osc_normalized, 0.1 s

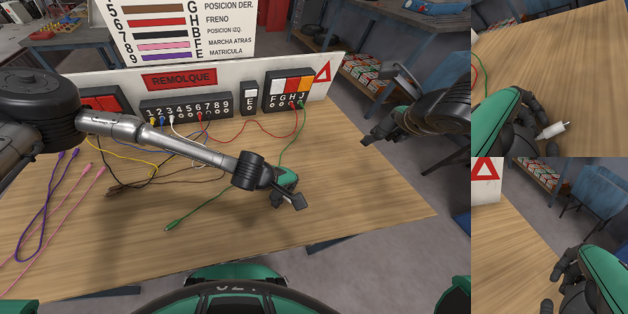R 436 -344 138, 20 16 -97, 64 -77 0, 13, tips 17 27 106, 18 67 108, 6 43 74, -10 40 66, -22 39 60. L 331 -142 -4, -18 -17 -97, -69 72 0, 13, tips 17 -27 106, 17 -67 107, 6 -44 74, -10 -41 66, -22 -39 60. Base. Head 0 46. Camera 127 0 453, 61 0 -79, 0 -100 0

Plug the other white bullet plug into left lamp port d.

[0.000, 0.000, 0.000, 0.000, 0.000, 0.000, 0.73, 0.000, 0.000, 0.000, 0.000, 0.000, 0.000, 0.000, 0.000, 0.000, 0.000, 0.000, 0.000, 0.000, 0.000, 0.000, 0.000, 0.000, 0.000, 0.000, 0.000, 0.000, 0.81, 0.005, -0.029, -0.004, 0.002, 0.024, 0.001, 0.000, 0.000, 0.000, 0.000, 0.000, 0.000, 0.000, 0.000, 0.000, 0.000, 0.000, 0.000, 0.000, 0.000]
